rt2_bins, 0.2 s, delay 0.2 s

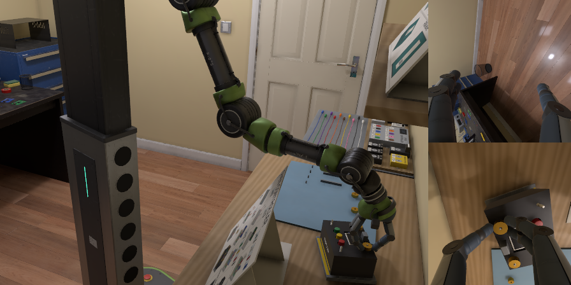R 179 -787 950, 0 0 -100, -40 92 0, 19, tips 0 -19 145, 12 16 146, -12 19 146. L 217 647 917, 54 41 -74, -62 -40 -67, 126, tips 0 75 145, 12 -74 147, -12 -74 147. Base. Camera -751 -1027 1620, 69 59 -41, 66 -75 3

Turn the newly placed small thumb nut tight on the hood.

0 128 128 127 129 128 202 208 128 127 128 128 129 128 128 127 129 128 128 128 128 128 128 0 128 128 128 128 128 128 128 128 128 128 128 128
